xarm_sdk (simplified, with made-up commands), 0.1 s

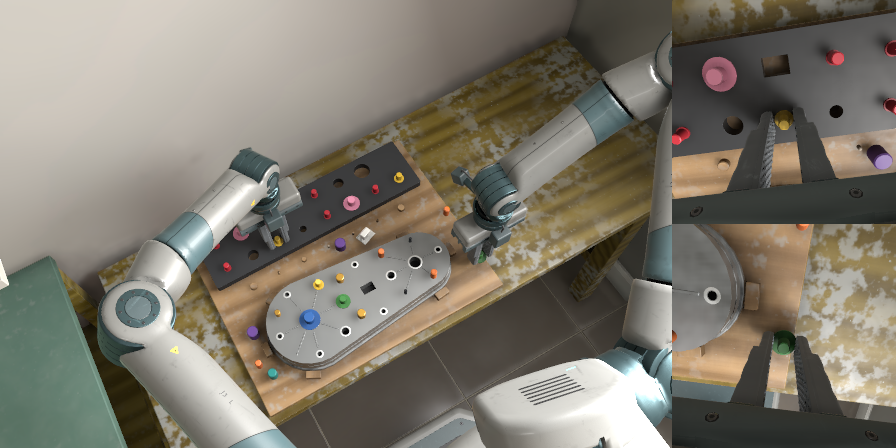R 439 -230 40, 0 0 -100, 0 -100 0, 23. L 675 105 44, 0 0 -100, 0 -100 0, 22. Base. Camera 52 203 1292, 42 -16 -89, -48 -87 -8
right.set_servo_cartesian([439.0, -229.9, 39.8, -180.0, 0.0, -0.1])
right.set_gripper_position(156)
left.set_servo_cartesian([674.9, 105.2, 43.8, -180.0, 0.1, 0.0])
left.set_gripper_position(143)
base.move(0.0, 0.0, 0.0)

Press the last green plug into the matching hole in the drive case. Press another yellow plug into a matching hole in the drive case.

right.set_servo_cartesian([439.3, -229.4, 39.9, -180.0, 0.0, -0.1])
left.set_servo_cartesian([674.4, 105.0, 43.5, -180.0, 0.1, 0.0])
base.move(-0.1, -0.1, 0.0)
